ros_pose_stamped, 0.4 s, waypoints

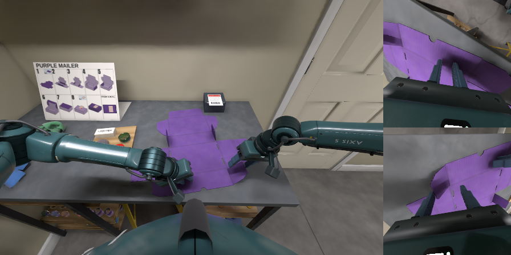R 407 -169 67, 12 33 -94, -18 94 30, 62. L 367 26 21, 25 -37 -90, -17 89 -41, 25. Base. Head 1 43. Camera 110 0 521, 73 1 -68, 2 -100 0
right_pose: {position: {x: 0.4066, y: -0.1692, z: 0.0671}, orientation: {x: -0.078, y: 0.981, z: 0.161, w: 0.075}}
right_gripper: {position: 0.0621}
left_pose: {position: {x: 0.3673, y: 0.0259, z: 0.0215}, orientation: {x: -0.111, y: 0.968, z: -0.202, w: 0.103}}
left_gripper: {position: 0.0246}
base: {forward: 0.0000, left: 0.0000, turn_left: 0.000}
head: {pan: 0.017, tilt: 0.750}

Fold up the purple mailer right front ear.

right_pose: {position: {x: 0.4011, y: -0.1393, z: 0.0795}, orientation: {x: -0.074, y: 0.973, z: 0.207, w: 0.069}}
right_gripper: {position: 0.0381}
left_pose: {position: {x: 0.3673, y: 0.0260, z: 0.0095}, orientation: {x: -0.114, y: 0.967, z: -0.203, w: 0.100}}
left_gripper: {position: 0.0257}
base: {forward: 0.0000, left: 0.0001, turn_left: 0.000}
head: {pan: 0.015, tilt: 0.747}
